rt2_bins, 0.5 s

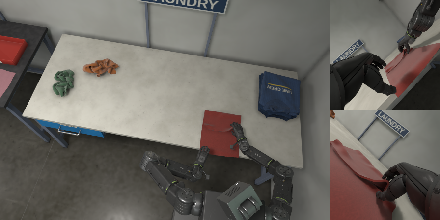R 669 -76 829, 53 19 -82, 77 28 57, 36, tips 13 15 104, 18 64 105, 3 63 105, -11 64 103, -23 66 92. L 430 98 887, 55 -15 -82, -79 22 -57, 60, tips 12 -3 105, 18 -75 105, 3 -76 105, -11 -76 102, -23 -77 91. Base. Camera -99 302 2467, 45 6 -89, 18 -98 2

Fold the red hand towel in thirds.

0 131 129 128 128 128 128 139 128 128 129 128 128 128 128 128 128 128 128 128 128 128 128 128 128 128 128 128 128 64 128 128 128 128 128 128 128 128 128 128 128 128 128 128 128 128 128 128
